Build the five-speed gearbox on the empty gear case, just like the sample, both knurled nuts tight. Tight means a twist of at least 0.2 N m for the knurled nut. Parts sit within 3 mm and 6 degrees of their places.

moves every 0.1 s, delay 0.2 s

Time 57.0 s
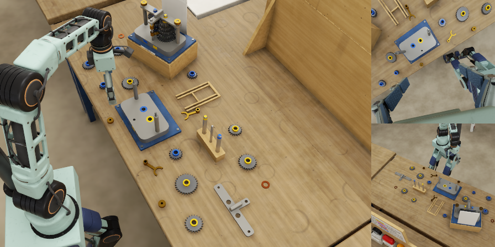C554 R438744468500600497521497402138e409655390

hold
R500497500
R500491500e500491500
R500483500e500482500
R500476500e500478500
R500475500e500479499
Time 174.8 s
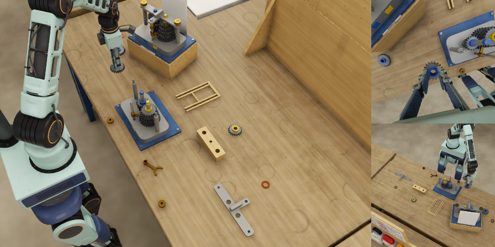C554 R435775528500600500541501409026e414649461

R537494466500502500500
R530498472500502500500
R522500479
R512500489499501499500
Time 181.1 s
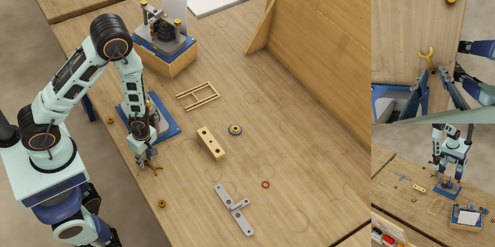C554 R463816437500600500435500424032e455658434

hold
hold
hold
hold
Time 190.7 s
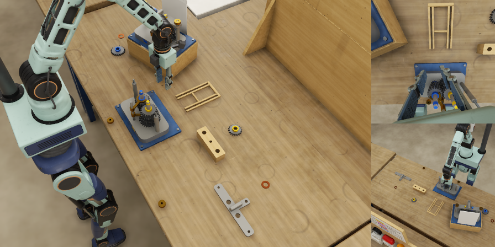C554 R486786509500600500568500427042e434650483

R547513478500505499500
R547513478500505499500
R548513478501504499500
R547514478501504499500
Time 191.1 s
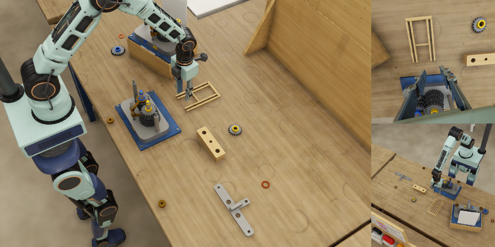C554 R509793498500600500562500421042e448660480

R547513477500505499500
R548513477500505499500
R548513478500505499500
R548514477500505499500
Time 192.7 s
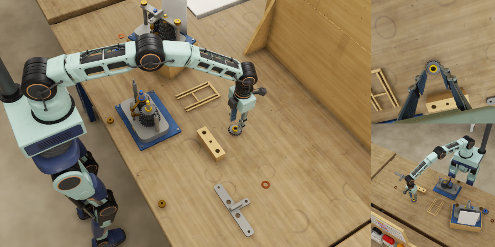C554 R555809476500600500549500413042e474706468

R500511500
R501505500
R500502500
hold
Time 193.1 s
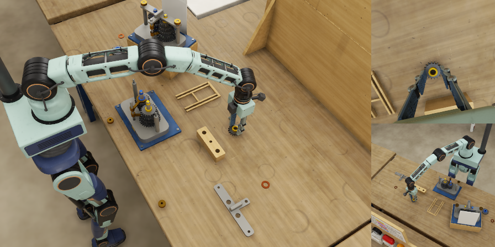C554 R555814476500600500549500413042e475710468

hold
R500500500500500500460
R500500500500500500460
R500500500500500500460
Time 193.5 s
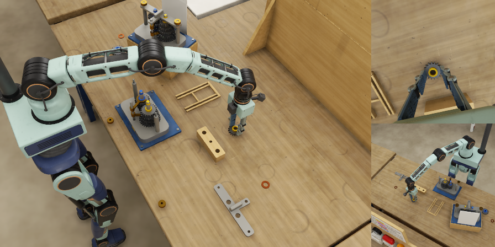C554 R555815476500600500549500413035e475710468

hold
hold
hold
hold
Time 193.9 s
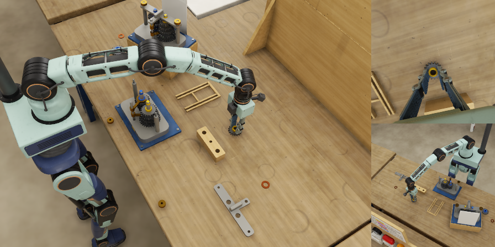C554 R555815476500600500549500413026e475710468

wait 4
R500500499
hold
hold
hold
R495488501
R488476501
R474470503500499500500
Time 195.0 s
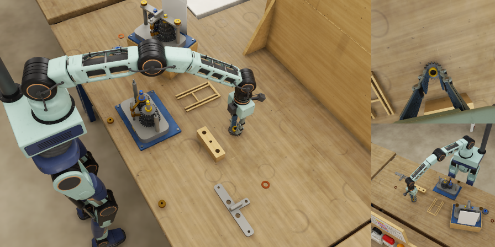C554 R555815476500600500549500413026e474707468

R460472504
R453474505500498501500
R452475505
R453476505500498502500
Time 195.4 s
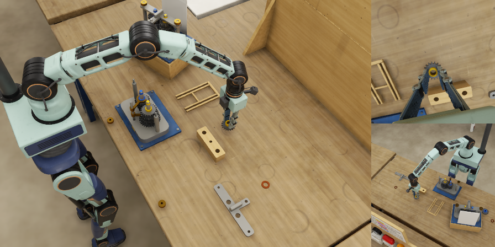C554 R542803477501600500550500413026e466682470

R453476506
R453476505500499501500
R452476505500498501500
R452476505
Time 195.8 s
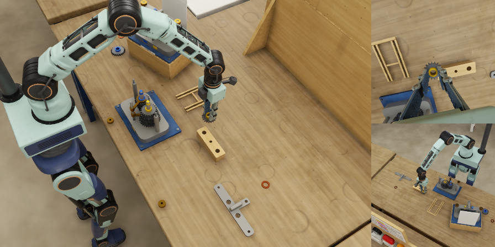C554 R521793479501600500552500415026e453663470

R453477505499498502500
R454477505
R453476505500499501500
R453477505500498501500
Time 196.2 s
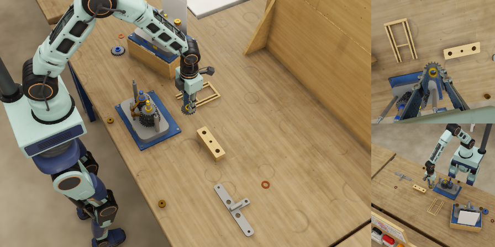C554 R501782481501600500555500416026e437649470

R455478504
R463483504
R472489503500499501500
R486495502
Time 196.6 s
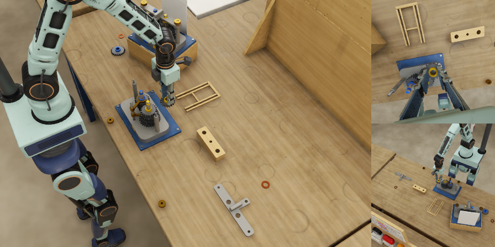C554 R481773483501600500556499417026e420639468

hold
hold
hold
R491501500
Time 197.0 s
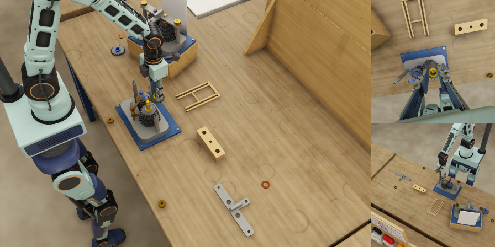C554 R475771484500600500557500418026e417638467

R481503500
R478504500500500500500
R481504499
R489505500
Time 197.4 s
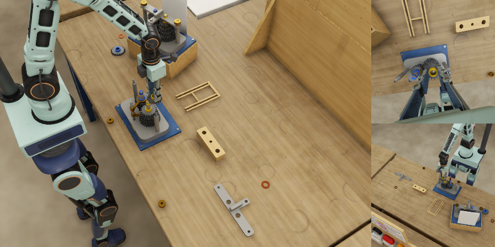C554 R470772484500600500557500418026e414636467

R497506500
R500507500
R500508500
R499513501
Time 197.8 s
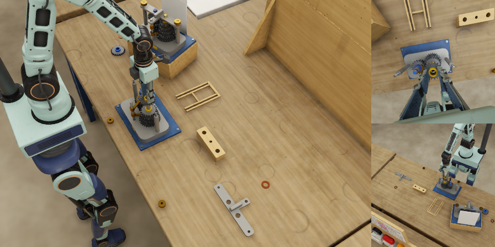C554 R466775484500600500557500418026e414637467

R499518501
R499518501
R500514501
R500511500
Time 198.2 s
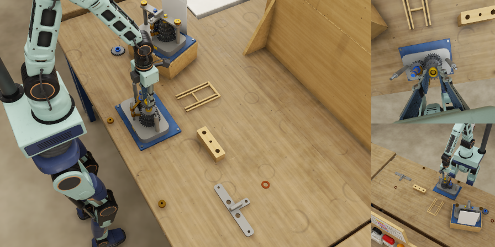C554 R466782484500600500557500418026e420639469

R500510500
hold
R500501500
hold
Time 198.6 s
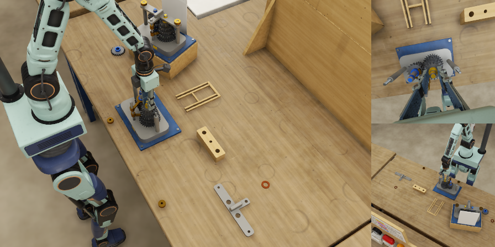C554 R466786484500600500557500418026e423641470

hold
R500501500500500500513
hold
hold
hold
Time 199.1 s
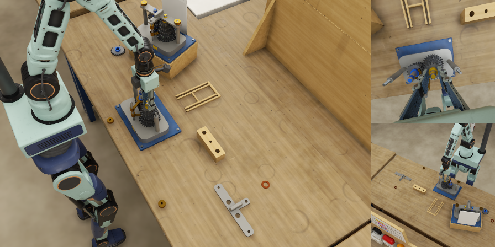C554 R466786484500600500557500418033e423641470

hold
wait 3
R500486501500500500503
R499473504
R492471518
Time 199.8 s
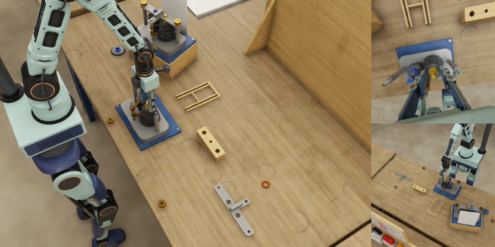C554 R466784484500600500557500418041e422640470

R485478535500501500500
R482488546
R480495550499501501500
R480499551500502501500
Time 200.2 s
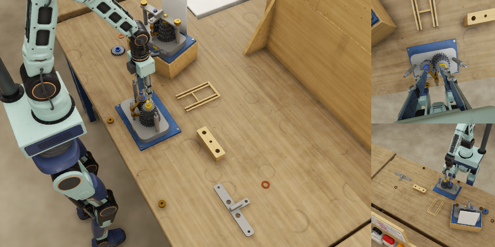C554 R461774498501600500556500417042e412636471

R480501551
R479503551501501500500
R479506551500501500500
R481511550
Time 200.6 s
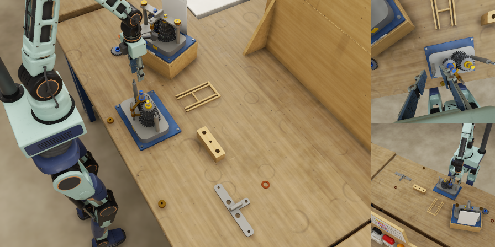C554 R452775520500600500555500416042e411638480

R481516549501501500500
R481520547501501500500
R481522548501501500500
R481522547501501500500
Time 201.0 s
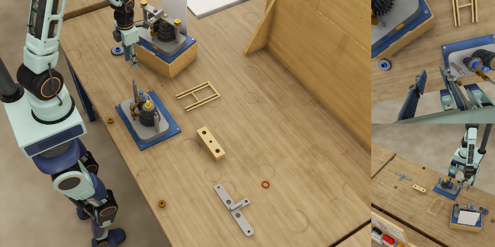C554 R442782544500600499553499415042e413644494

R481521547501501500500
R481521547501501500500
R482522548501501500500
R481522548501501500500
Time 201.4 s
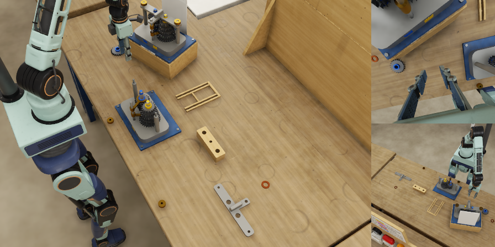C554 R435790562500600499552499415042e413654510

R481522547501502500500
R481522547
R483521546
R486517538
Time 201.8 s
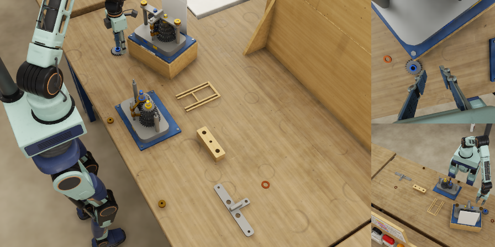C554 R426800583500600499550499413042e410667525

R489513528502501500500
R495507515
hold
R501499500
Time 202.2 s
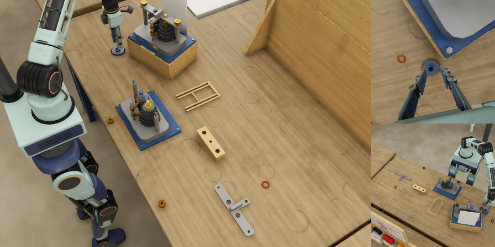C554 R421806595499600499549500413042e407677532

hold
R500501500
R498509501
R497516501
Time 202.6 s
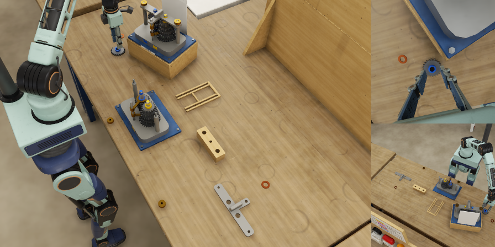C554 R421806595499600500549501413042e407676532

R498519501
R499516501
R499511500
R500506500
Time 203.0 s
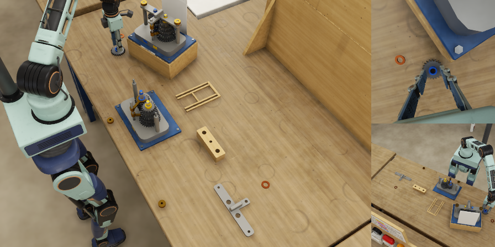C554 R420813596499600500549500413042e408681535

hold
hold
R500500500500500499460
R499500500500500499460
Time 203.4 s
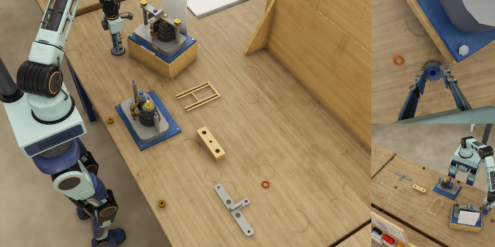C554 R421815596500600500549501413042e408682535

R499500500500500500460
R500500500500500500465
hold
hold
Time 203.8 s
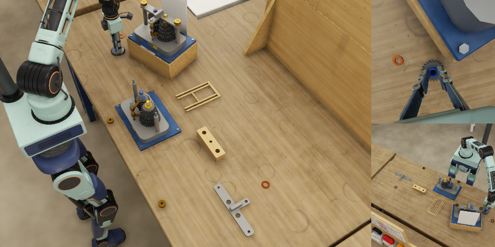C554 R420815596500600500549500413026e407682535

hold
hold
R501486499
R502470497
R503455493
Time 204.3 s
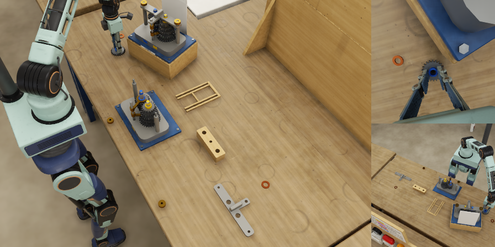C554 R420813595500600500549500413026e407681535

R504449489
R505447487499499501500
R506447485
R510454477
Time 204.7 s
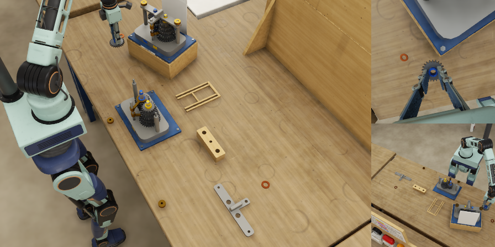C554 R422792591500600501550501413026e406666525

R514460468
R517475458499499500500
R519487453499498500500
R520494451
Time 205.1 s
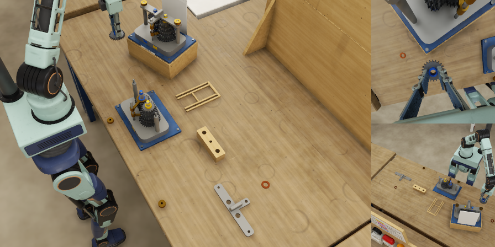C554 R429775575500600500551500414026e407652511

R521494449499499500500
R521494449
R521495449500499500500
R520495450500498500500
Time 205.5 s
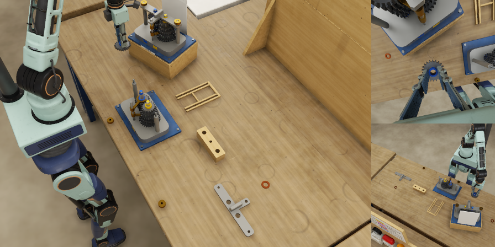C554 R437773556500600500552500415026e408644497

R520495450
R520495450499499500500
R521496449499498501500
R521497449
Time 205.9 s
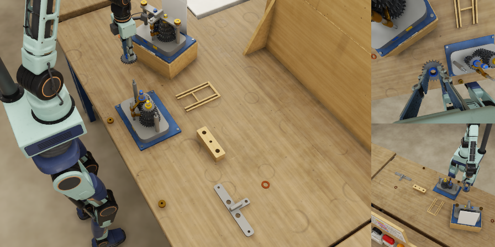C554 R446772534500600501554501416026e408639484

R520498452499499500500
R516499461
R511500470
R506500485
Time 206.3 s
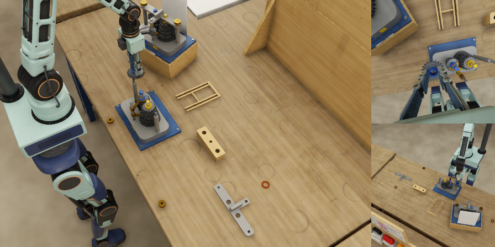C554 R454771513500600501556501417026e408636475

R502499495
hold
R500499501500499500500
hold
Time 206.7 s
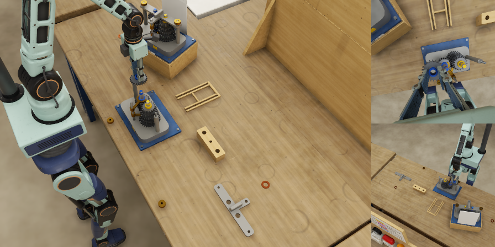C554 R456771509500600500556500417026e408636474

hold
R502501488
R505503476
R507503472
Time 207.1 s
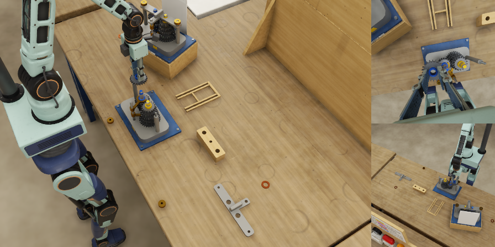C554 R456771508500600500557500418026e408636474

R506503476
R503505486
R501506495
R500507500
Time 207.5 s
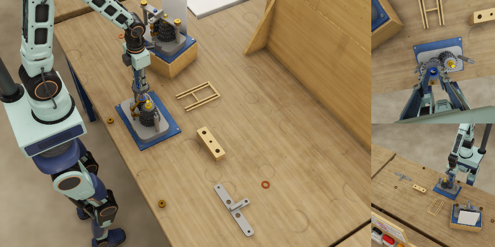C554 R459774498500600500556500417026e409636471

R500508500
R499513500
R500517500
R500517501
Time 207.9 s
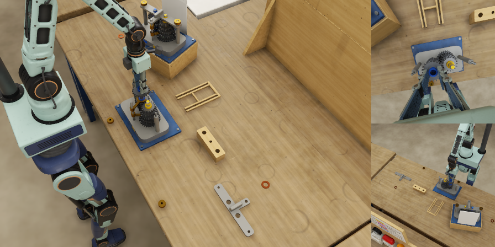C554 R459778498500600500556500417026e413637473

R500514500
R500511500
R500509500
R499505500
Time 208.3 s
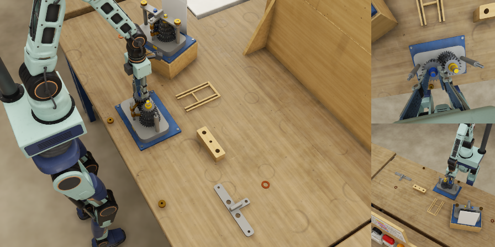C554 R459785498500600500556500417026e418640476

R500501500
hold
hold
R500501500500500500513
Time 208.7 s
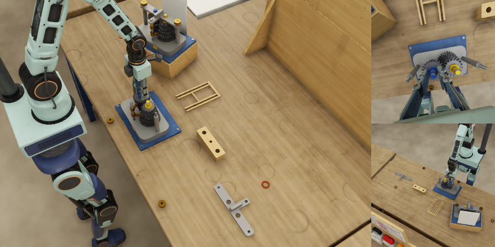C554 R459786498500600500556500417026e419640477

hold
hold
hold
hold
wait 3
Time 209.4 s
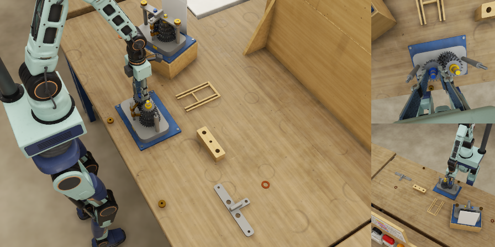C554 R459786498500600500556500417039e419640477

hold
hold
R500486500500500500508
R499472503
R495470515
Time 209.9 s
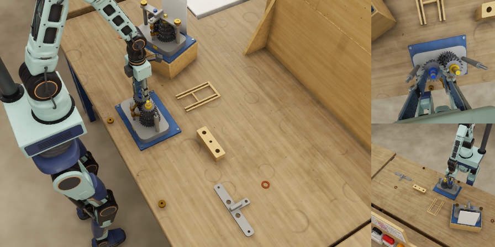C554 R459784498500600500556500417041e418640476

R491478529
R489488543
R487496549500501500500
R485500552
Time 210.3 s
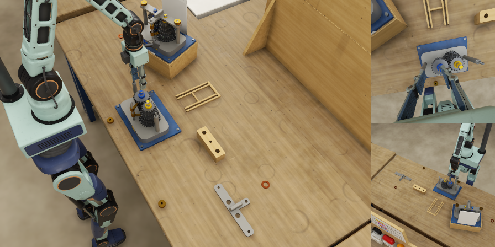C554 R455774509500600500556500417047e410637476

R484501552500501500500
R484502553
R485503553501501500500
R485504552501501500500
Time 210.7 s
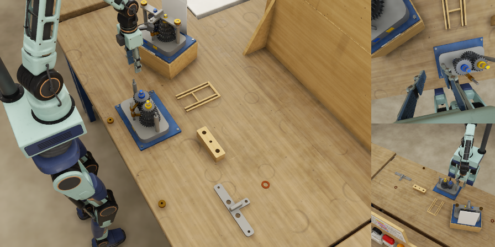C554 R448774532500600499555499417047e410640486

R485504552501501500500
R485504552
R485504552501501500500
R485504552501501500500
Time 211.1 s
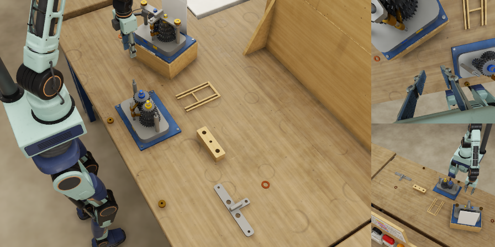C554 R441776558500600499554499416047e411646499

R484504553501501500500
R485504553501501500500
R485504552501501500500
R485504553501501500500
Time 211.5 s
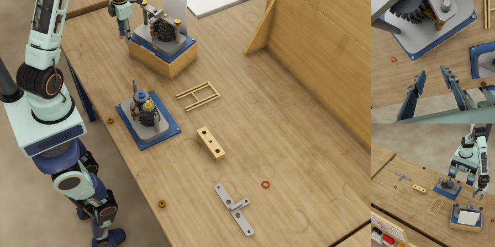C554 R434778581500600499552500415047e410655512

R485506551
R486514549501501500500
R487524546
R489534540501501500500
